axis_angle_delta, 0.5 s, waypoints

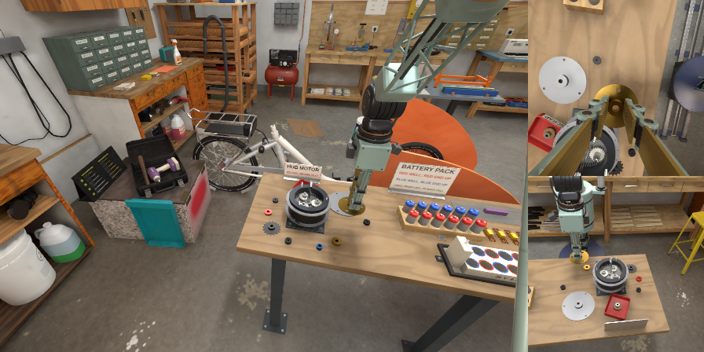R 728 169 179, 0 -1 -100, -99 -16 0, 29. Base. Camera 61 241 732, 74 29 -60, 36 -93 0

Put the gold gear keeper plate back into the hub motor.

position: 3.0 14.0 6.4; rotation: 0.99 0.00 0.13 0.7; gripper: 0.0
base: 0.0 0.0 0.0
